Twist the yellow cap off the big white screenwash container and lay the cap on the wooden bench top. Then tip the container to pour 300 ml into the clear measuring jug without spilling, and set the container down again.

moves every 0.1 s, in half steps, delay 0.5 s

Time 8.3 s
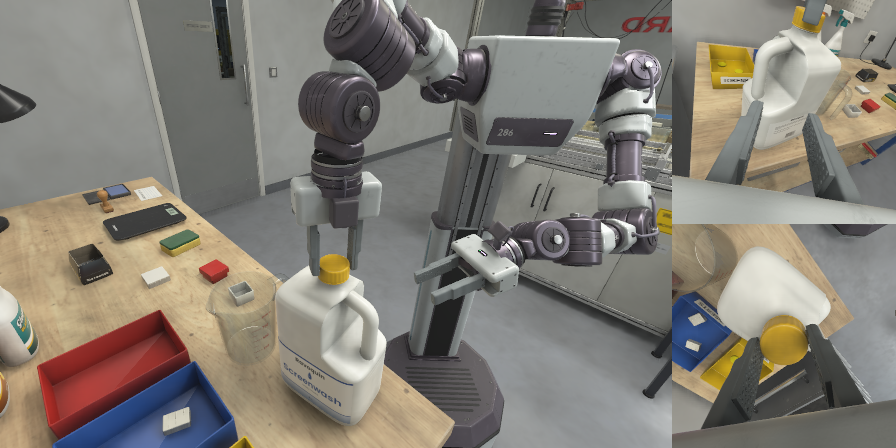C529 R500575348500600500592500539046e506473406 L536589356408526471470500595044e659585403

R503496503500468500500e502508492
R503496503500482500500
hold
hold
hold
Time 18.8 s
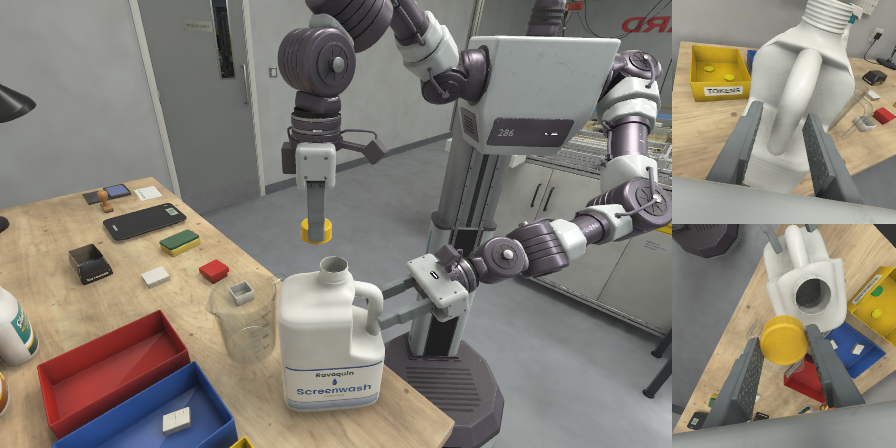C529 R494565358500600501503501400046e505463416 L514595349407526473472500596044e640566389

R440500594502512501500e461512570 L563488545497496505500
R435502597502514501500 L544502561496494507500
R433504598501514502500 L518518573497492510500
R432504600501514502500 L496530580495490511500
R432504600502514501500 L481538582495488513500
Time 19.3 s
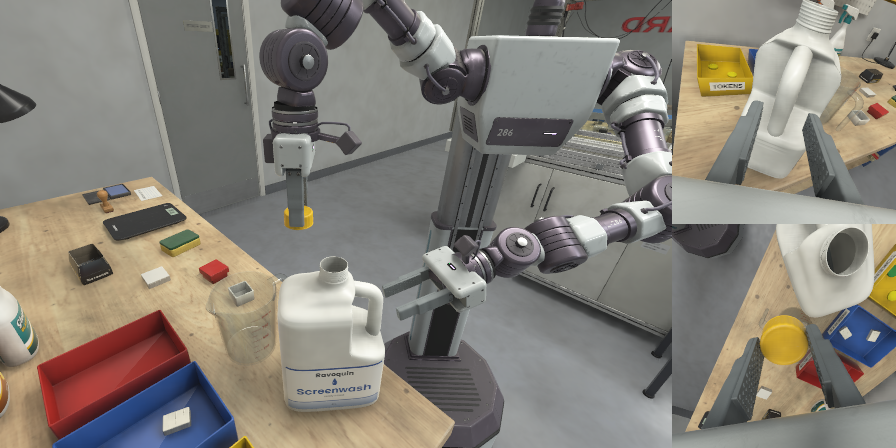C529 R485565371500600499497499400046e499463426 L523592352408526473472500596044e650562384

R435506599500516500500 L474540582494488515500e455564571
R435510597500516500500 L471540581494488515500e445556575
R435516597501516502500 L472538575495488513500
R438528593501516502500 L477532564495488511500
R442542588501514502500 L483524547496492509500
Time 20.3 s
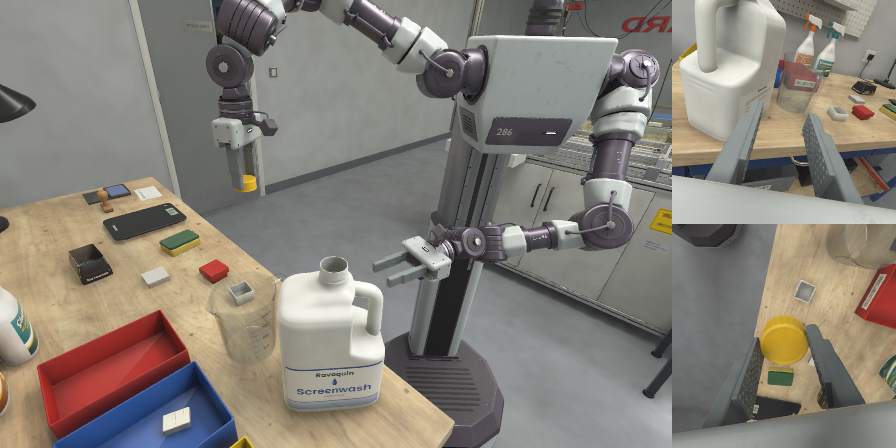C529 R451571419500600500471500404046e487469462 L522606386411508456456501590044e649587408

R501614504499514502500
R503616503499512502500
R503612503499512502500
R503608503499512502500
R504600501499510502500
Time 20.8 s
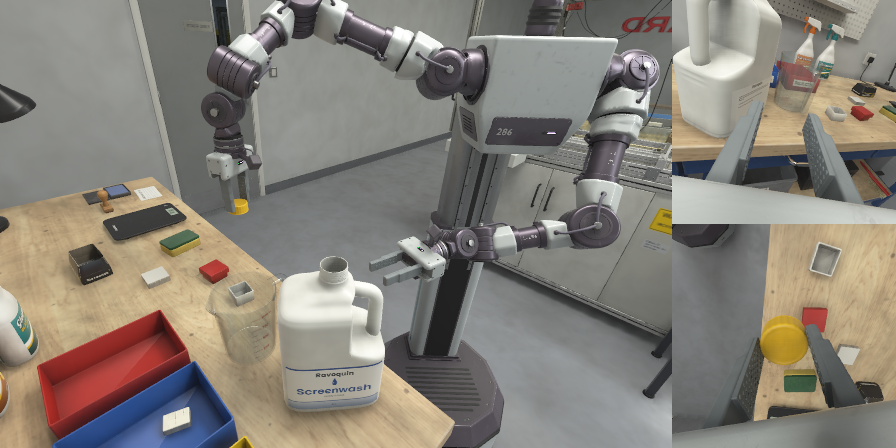C529 R442597431501600500458501409046e479486466 L522607388411506455455500589044e647589413

R502580501499508502500
R504562501
R502546501
R503534503
R503516503
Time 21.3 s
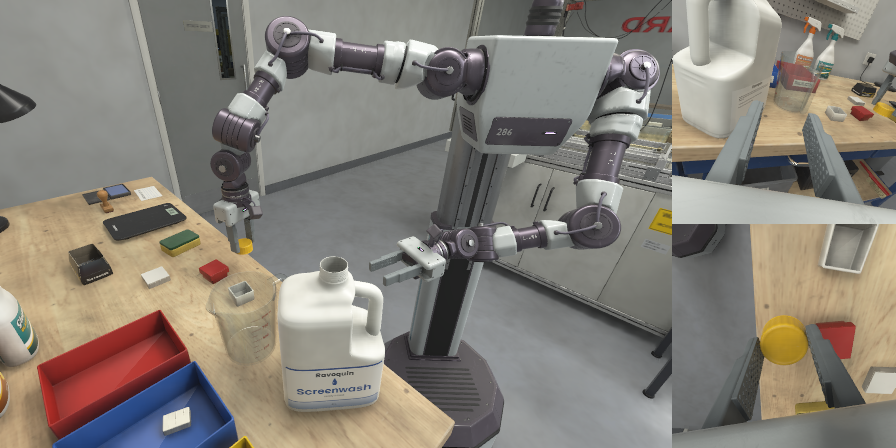C529 R442623431500600500450500413046e475503462 L522607388411506455455500589044e647589413

hold
L501498502
hold
hold
hold
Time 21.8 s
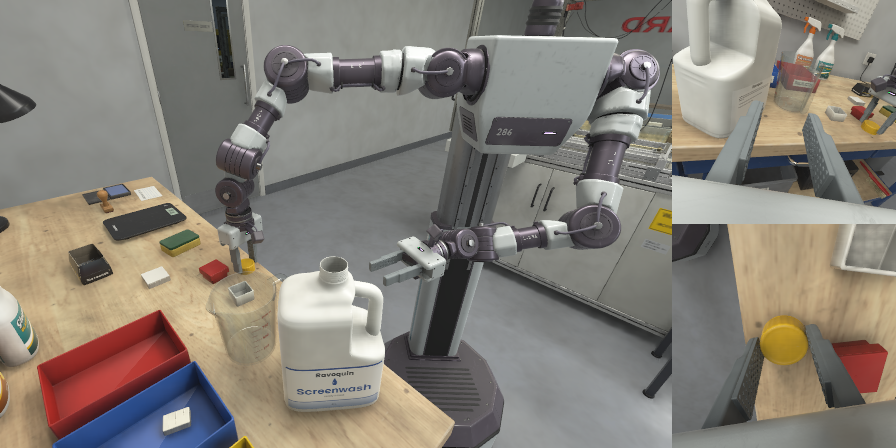C529 R443637431500600500448500415046e474517459 L522607388411506455455500589044e647589413

R502498501
L502500501
R502498501
hold
hold
R501498502500500500516
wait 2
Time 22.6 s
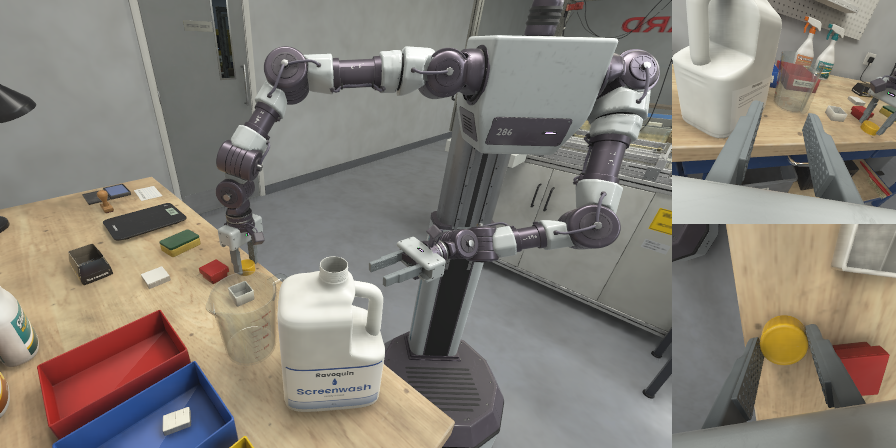C529 R442637431500600500448500415046e474517458 L522607388411506455455500589044e647589413

R503496503
hold
R503478503
R503452503
R501432502
R503430503
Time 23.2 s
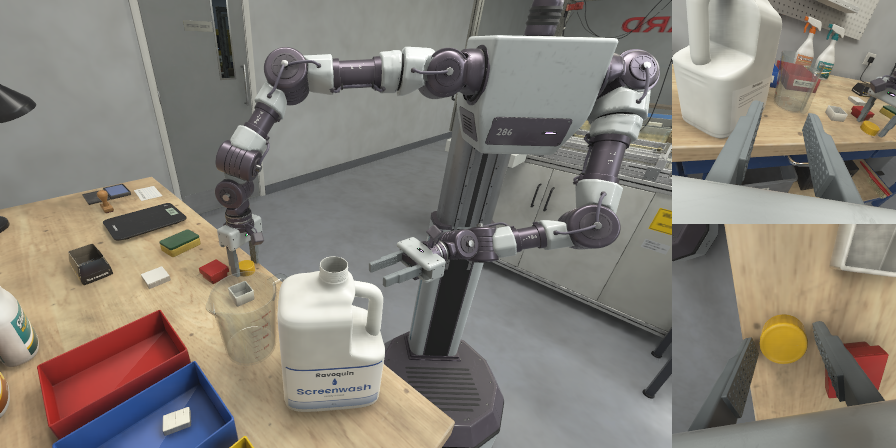C529 R442637431500600500448500415062e474518458 L522607388411506455455500589044e646589413

R504448501
hold
R501494502
hold
hold
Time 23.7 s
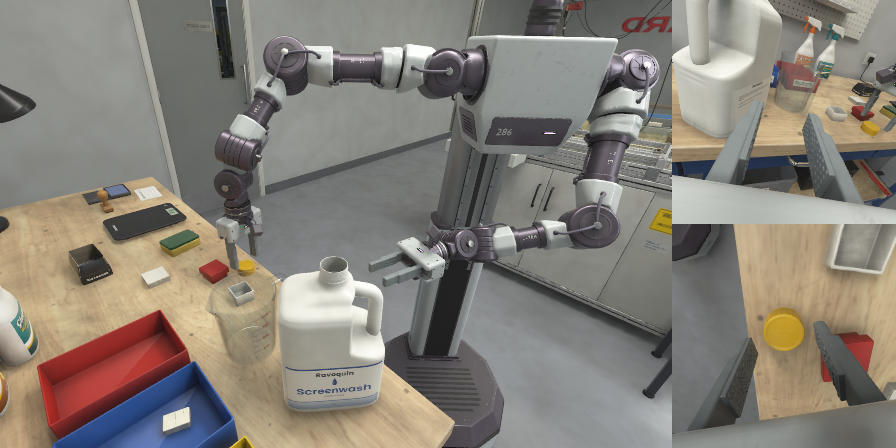C529 R442630431500600500448500415062e474511460 L521607388411506455455500589044e646589413

hold
hold
hold
R503498503
L501498502
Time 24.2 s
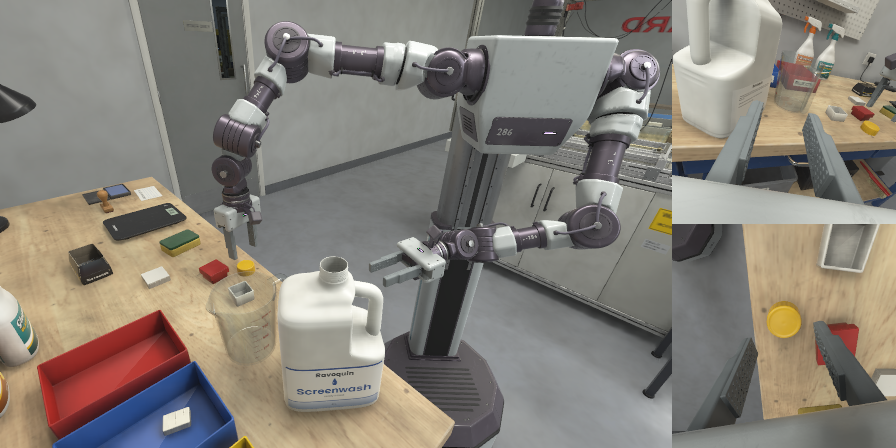C529 R442623431500600500448500415062e475506461 L522607388411506455455500589044e646589413

R503498503
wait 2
R503468503500500500478
R503438503e505466514
R502406501
R506392502498502499500
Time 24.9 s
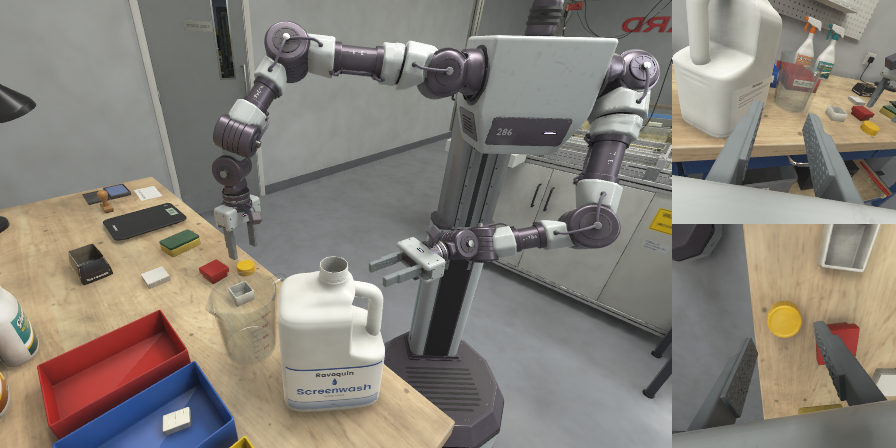C529 R442623431500600500448500415062e475505461 L522607388411506455455500589044e646589413

R512380503498504499500
R526384503496508499500
R547394502492516500500
R570408502487526501500
R590426503485534502500e541448579
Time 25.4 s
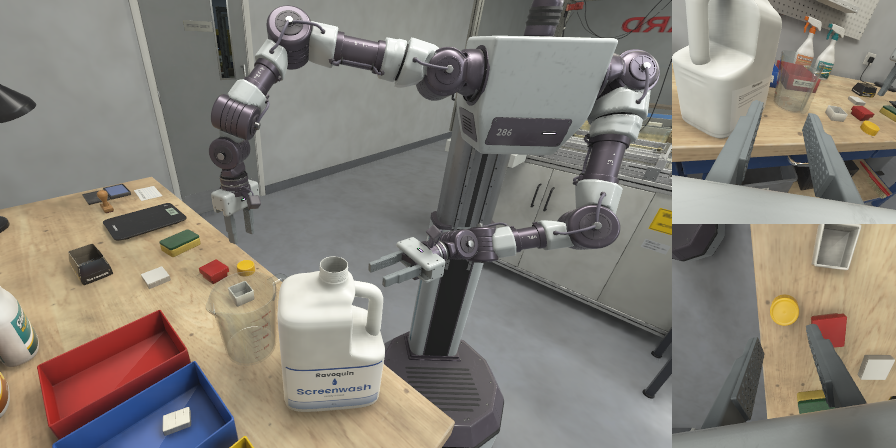C529 R442610431500600500448500415042e476498464 L521607388411506455455500589044e646589413

R601440500483538502500
R605454484482536499500
R605462463480534497500
R601472439481530495500
R594478423481524493500
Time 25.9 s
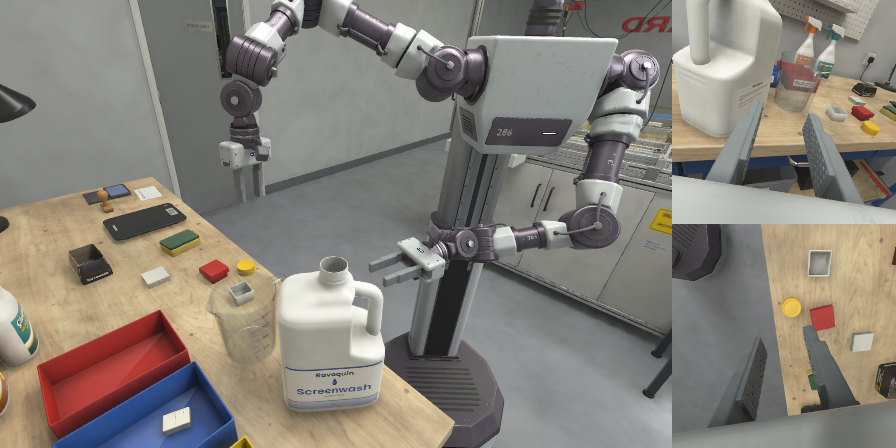C529 R453584431498600494436494423040e484477475 L521607388411506455455500589044e646589413

R586484415482520491500
R581488410482516489500
R577492404484512490500
R573494403484510490500
R572496399484510490500
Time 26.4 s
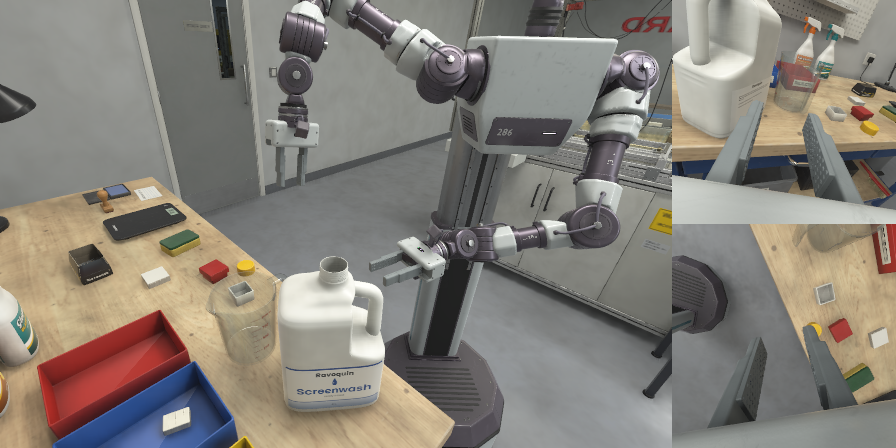C529 R480574420495597477416483449040e491471488 L522607388411506455455500589044e646589413

R568498398484510490500
R566500399482510489500
R563502401482510489500
R556506413480510489500
R546510427480512489500
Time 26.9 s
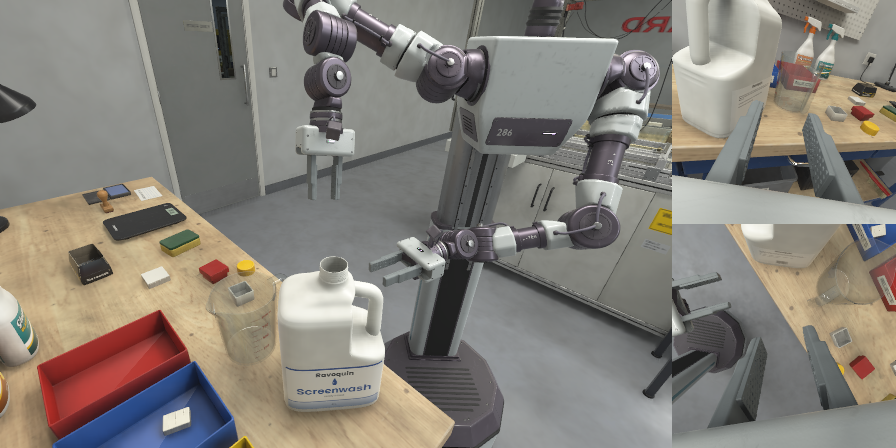C529 R497572398499594466410485460040e485476478 L522607388411506455455500589044e646589413

R539510438480512489500e490554460
R530516450480512489500e489568480
R518524463477512486500
R509530473475512485500e498690531
R507532479475512485500
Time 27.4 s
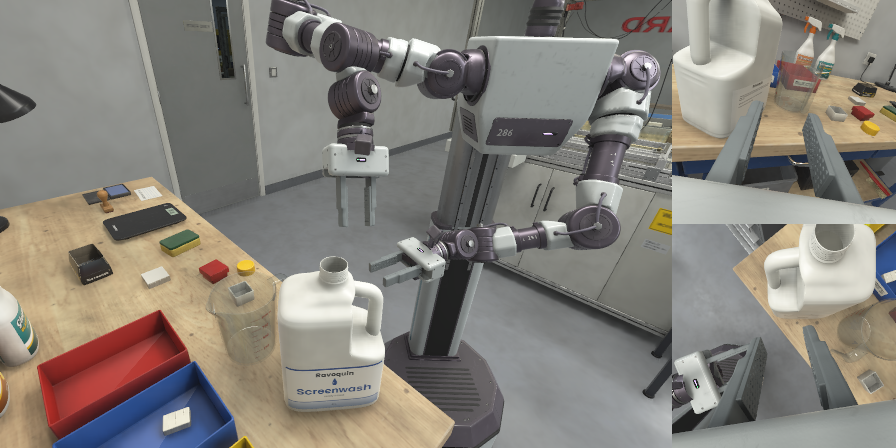C529 R512574374504588453405489471040e477493458 L522607388411506455455500589044e646589413

R499532489480512489500
R502522494486510492500
hold
R504500501496502499500
hold
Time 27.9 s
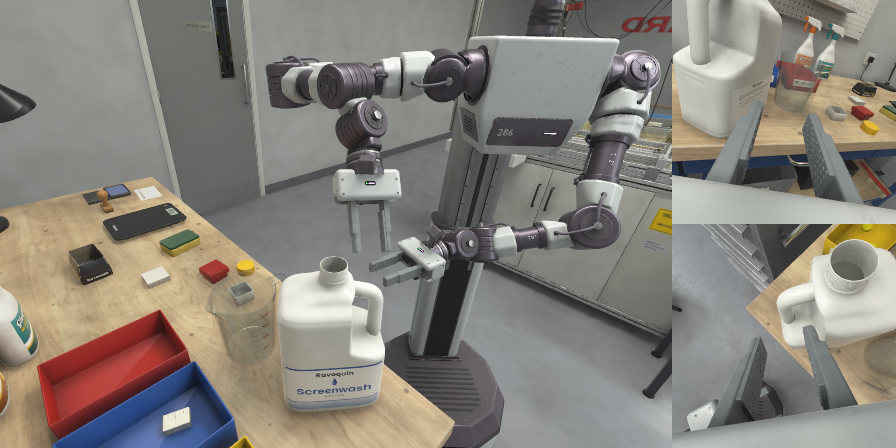C529 R517580363508577437402496483040e475521456 L522607388411506455455500589044e646589413

hold
R501512488499498502500
R503528472499496502500
R505540458499494502500
R508544454
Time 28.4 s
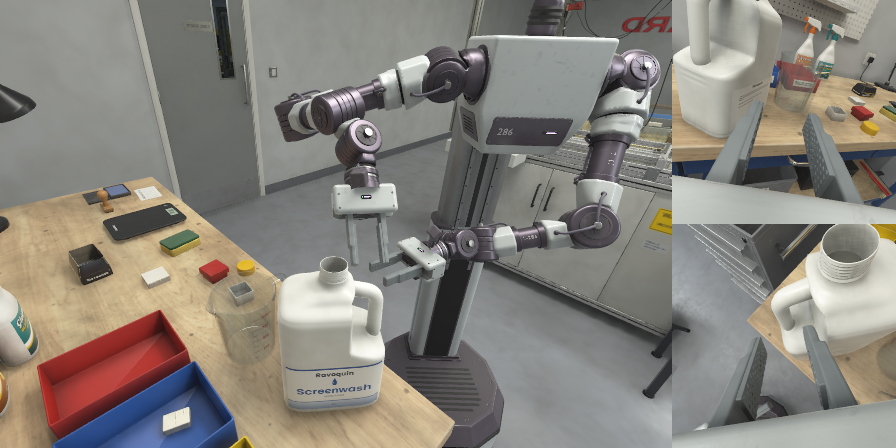C529 R516584362508571430401501489040e479542462 L522607388411506455455500589044e646589413

R509542457
R510536463
R508530471
R507526475
R504516485
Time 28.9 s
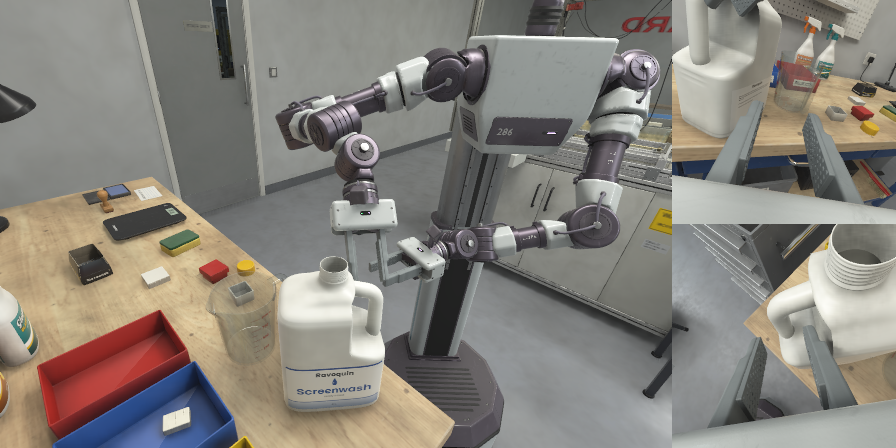C529 R516590355510571430401499486040e480546459 L522607388411506455455500589044e646589413

R503506495
hold
hold
R503496503500500500473
hold
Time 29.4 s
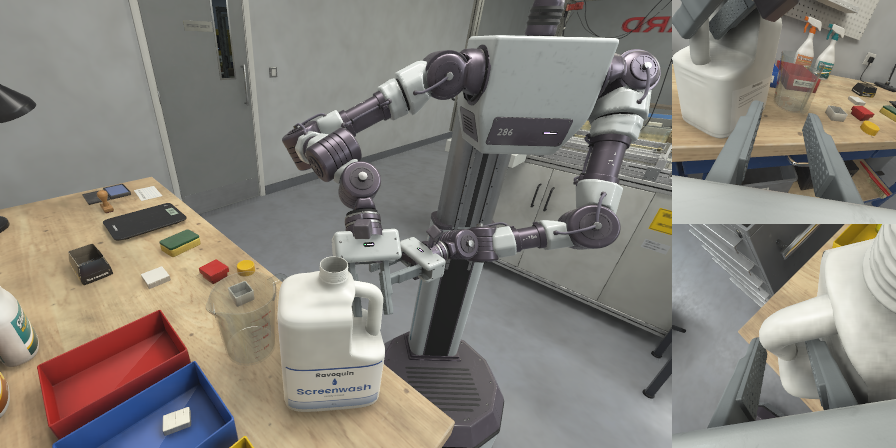C529 R518599347510571430401500485040e485556452 L522607388411506455455500589044e646589413

hold
hold
hold
R501498502
hold
hold
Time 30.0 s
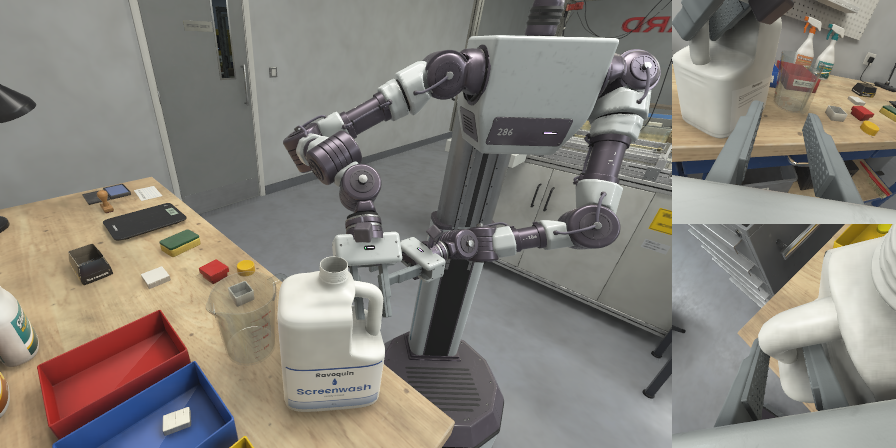C529 R518600346510571430401500485025e485557452 L522607388411506455455500589044e646589413

hold
hold
hold
hold
R501494502
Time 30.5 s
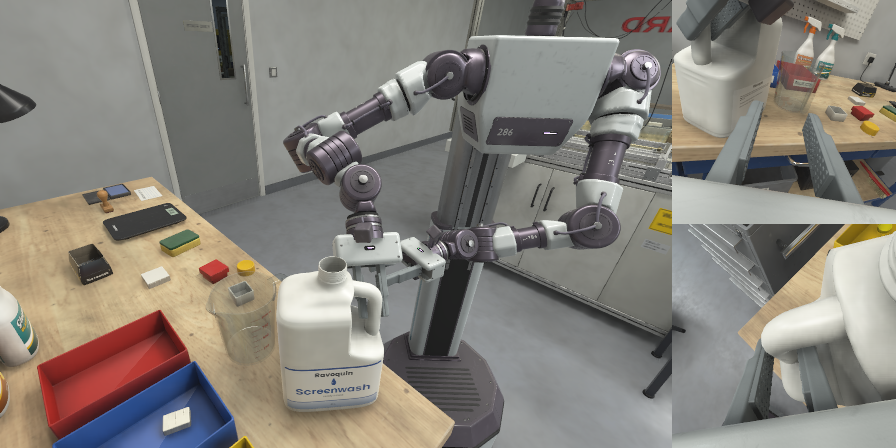C529 R518600346510571430401499485024e485557452 L522607388411506455455500589044e646589413

R501476502
R501454502
R500436500
R502434501
R503450503
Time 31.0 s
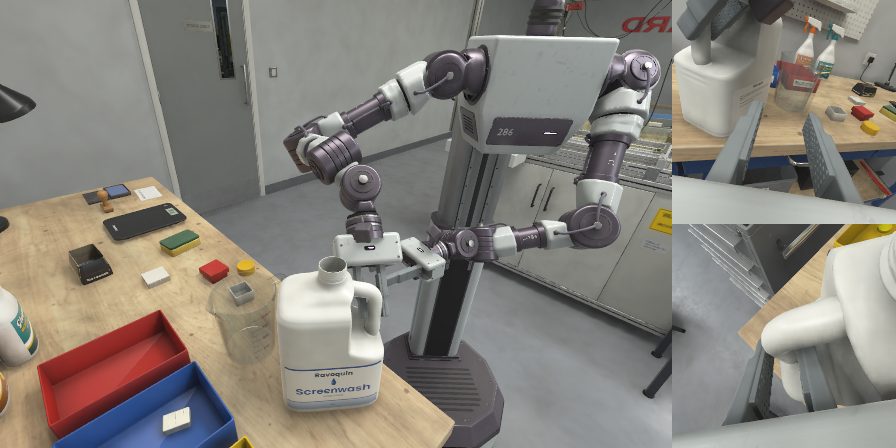C529 R518600346510571430401499485023e485557452 L522607388411506455455500589044e646589413

hold
hold
hold
hold
R503492505498500506500
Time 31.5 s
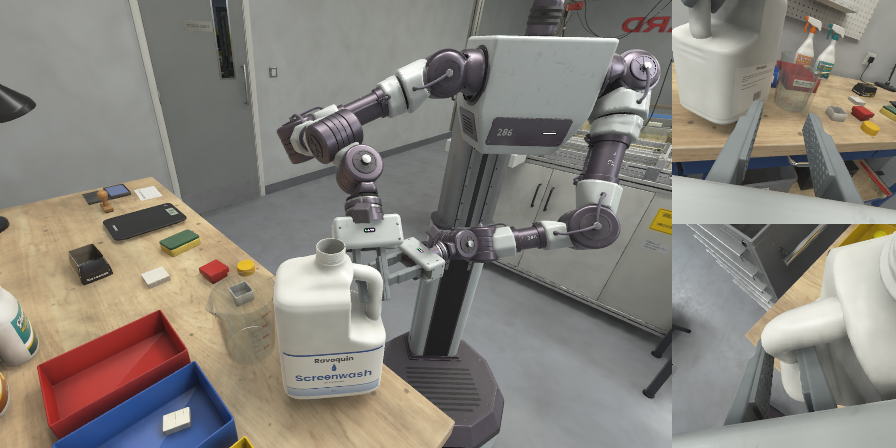C529 R518589346511571431401501486023e482549448 L522607388411506455455500589044e646589413

R503490503
R506480502498506499500
R507470498498512491500e504502486
R508458494498516483500
R507450489497520479500
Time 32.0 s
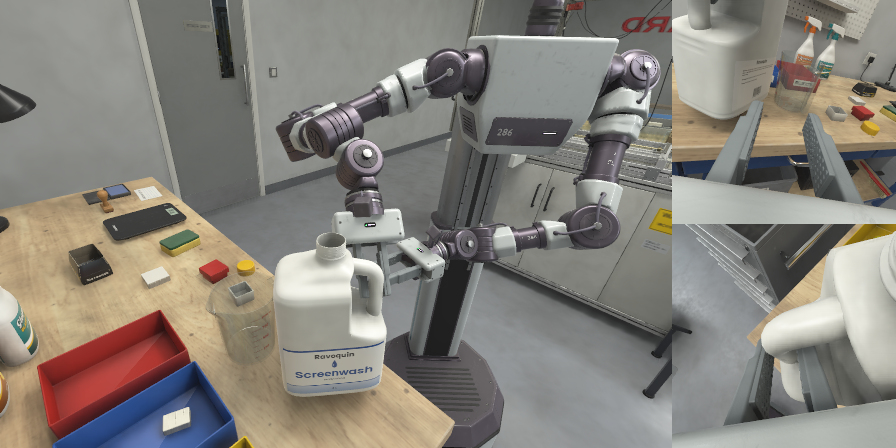C529 R518589346511571430401501486023e482549448 L521607388411506455455500589044e646589413

R503446488496524476500
R499448487496524476500
R495452486494524476500
R489454487494524474500
R485458488492524475500
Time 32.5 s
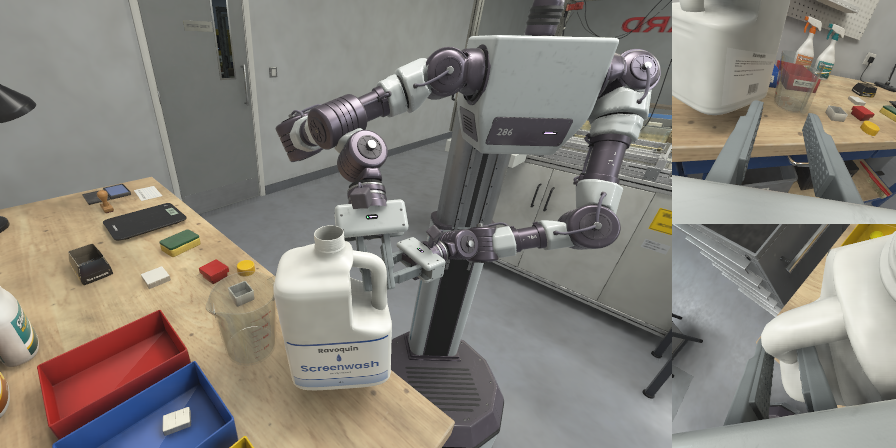C529 R519583345512570430401512494023e482549446 L521607388411506455455500589044e646589413

R480460489490524475500
R476464488490524475500
R472466489490524475500
R468470488490526475500
R466474487488526476500
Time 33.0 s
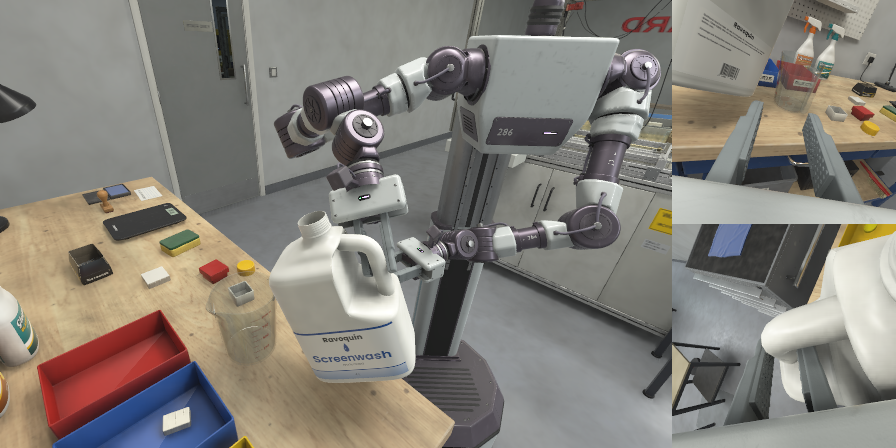C529 R517573341514565425408537515023e482546444 L521607388411506455455500589044e646589413

R462480488486526476500
R459486489484524475500
R456492493484524475500
R454494494484524475500
R452494496484526475500
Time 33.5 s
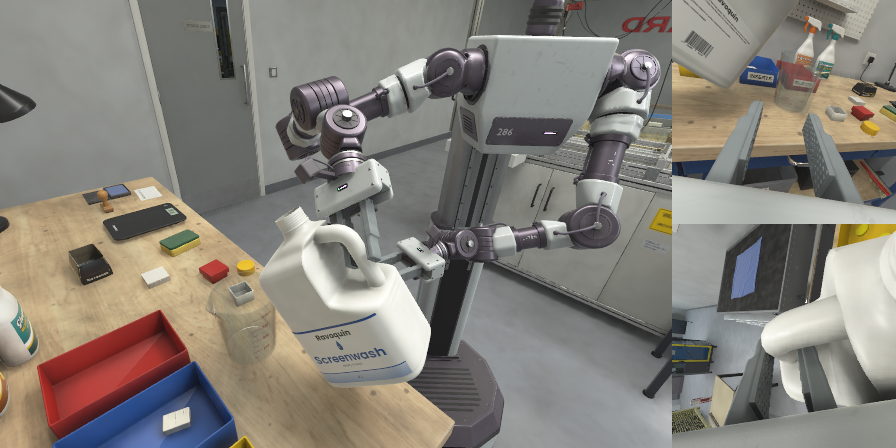C529 R510566336512555417425559529023e482548448 L521607388411506455455500589044e646589413

R452494496481526477500
R451496498479524478500e543562509
R451498499477524477500
R450496501477524476500
R451496504477524477500
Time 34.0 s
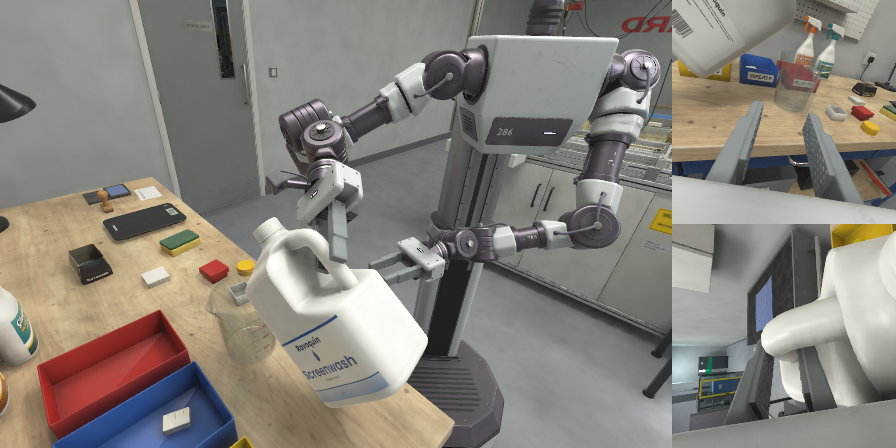C529 R498564333504541409447578533023e487560453 L521607388411506455455500589044e646589413

R453498504475524479500
R457498507472524480500
R463498509472522480500
R469496508474522483500
R475498508477520486500
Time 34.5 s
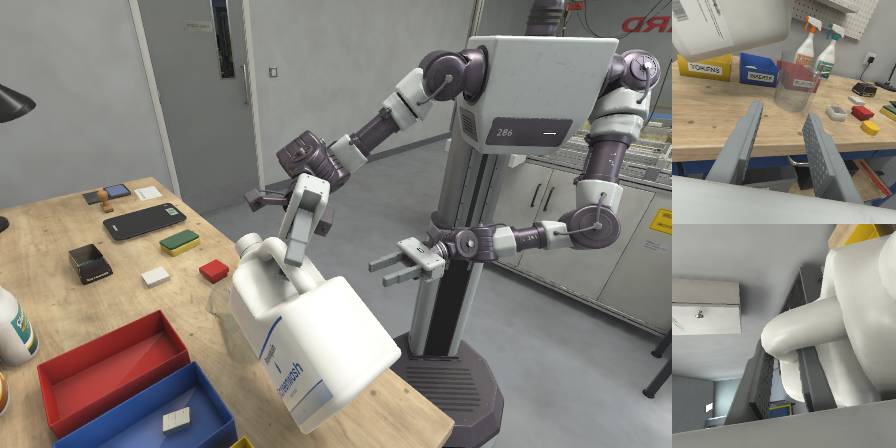C529 R483565332488523404472592526023e500577457 L521607388411506455455500589044e646589413

R485498509480514489500
R494494507486506492500
hold
R503490503496500499500
hold
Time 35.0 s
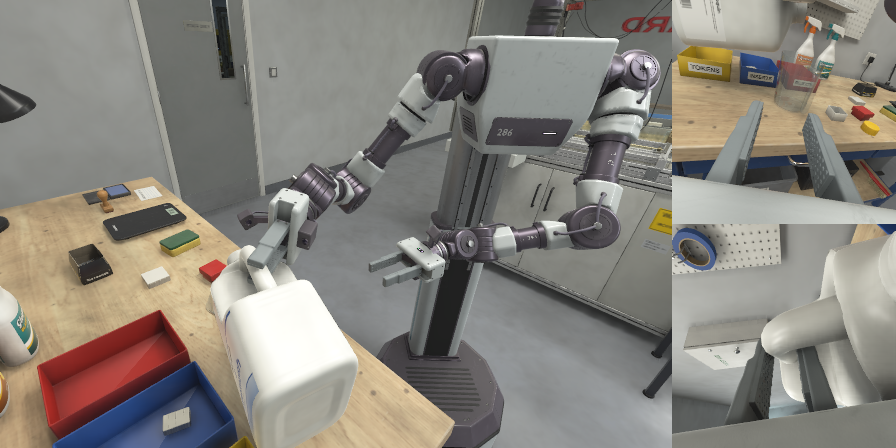C529 R473567333471507405487599511023e512587457 L521607388411506455455500589044e646589413

hold
R501492513481500493500
R495492526467500485500
R489492534459500481500
R487486536462500480500
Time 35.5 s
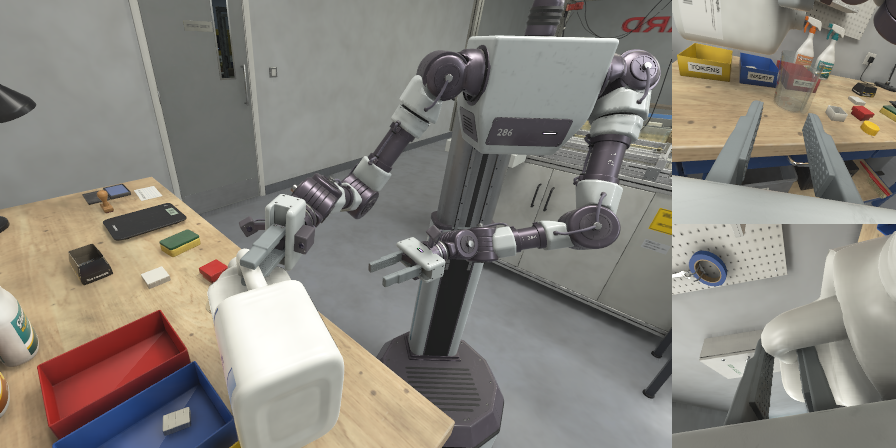C529 R471567333467503406492599506023e517591456 L521607388411506455455500589044e646589413

R493486527472500487500
R497488518484500492500
R499488510489502495500
R500488508489500495500
R502488509489500495500
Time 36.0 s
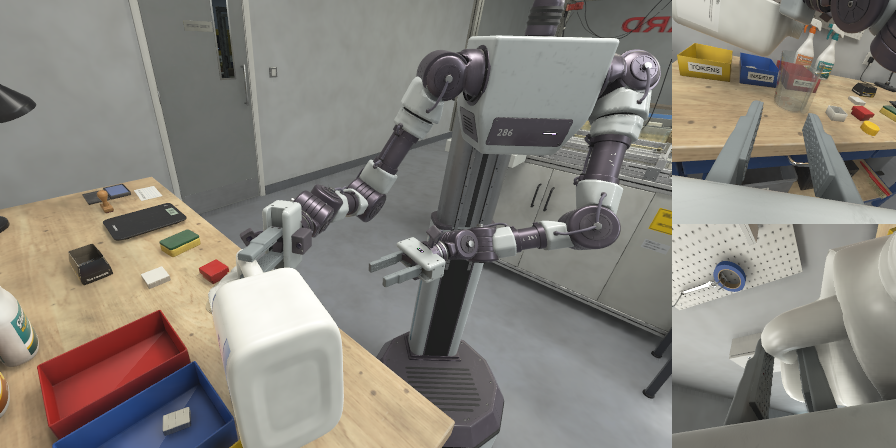C529 R469567338467487407501599486023e523594457 L522607388411506455455500589044e646589413

R501488511488500497500
R500490508490500497500
R500490508491500496500
R500488508491500496500
R499488510489500495500
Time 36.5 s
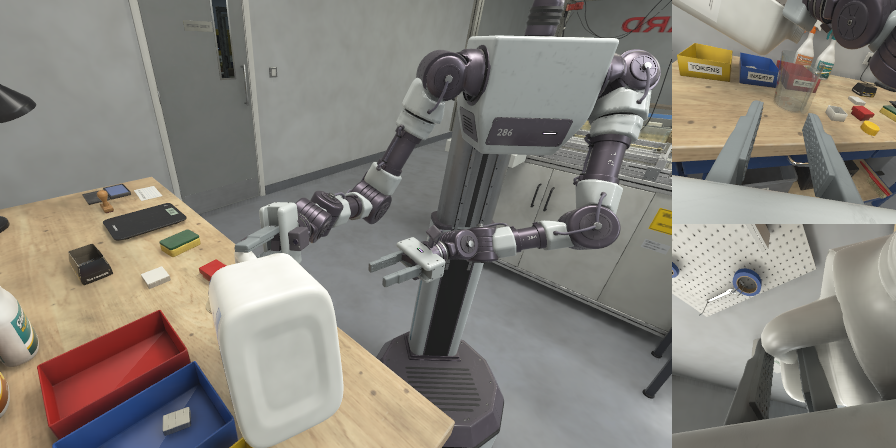C529 R467566341466479408508596475023e527596458 L521607388411506455455500589044e646589413

R499488510488500497500
R499488510490500497500
R499488510491500496500
R501486511489500495500
R501488511489500495500
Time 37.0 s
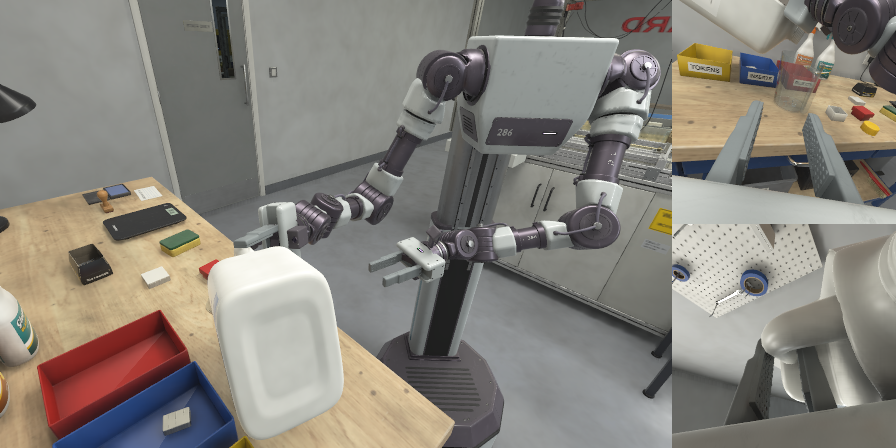C529 R467565342465475410511595470023e528597458 L521607388411506455455500589044e646589413

R502488509490500497500
R500488508490500497500
R499488510490500497500
hold
hold
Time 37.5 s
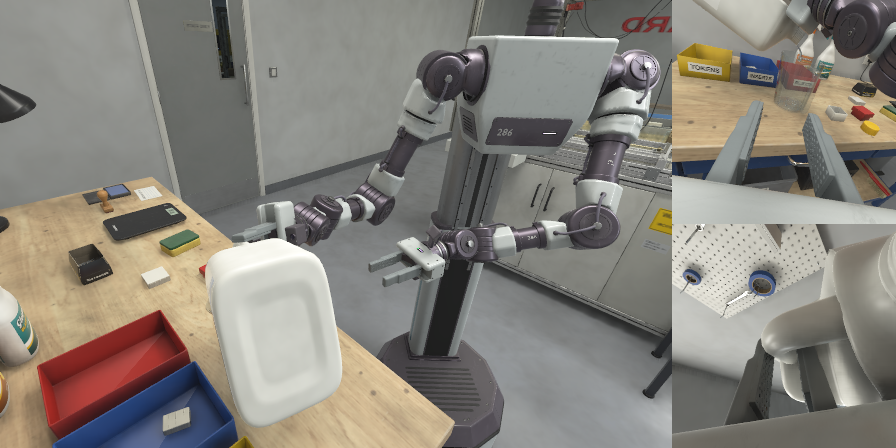C529 R466564344464470411513592464023e530597458 L521607388411506455455500589044e646589413

hold
hold
hold
hold
hold
